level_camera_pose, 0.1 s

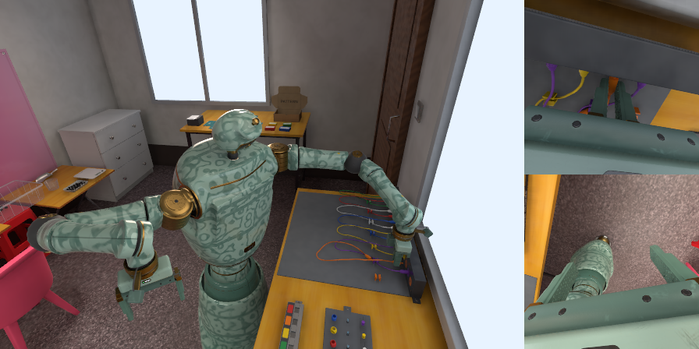R -287 601 460, 0 100 1, -91 1 -42, 110. L 456 816 775, 0 100 0, -25 0 -97, 12. Base. Camera 860, -2 48 88, 100 5 0
R428650365500600501409501458110 L614704444500600500475500403012 B500500500

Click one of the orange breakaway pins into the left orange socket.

L615704443500600500475500403000
